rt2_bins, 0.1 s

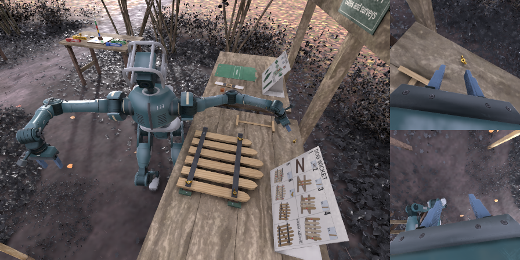R 426 -448 141, -1 0 -100, -1 -100 0, 64. L 96 865 109, -2 61 -79, 100 4 0, 46. Base. Camera 1003 230 922, -73 3 -68, 2 100 2

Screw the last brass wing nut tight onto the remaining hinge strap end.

0 128 128 128 128 128 128 106 132 142 126 128 128 128 148 128 128 128
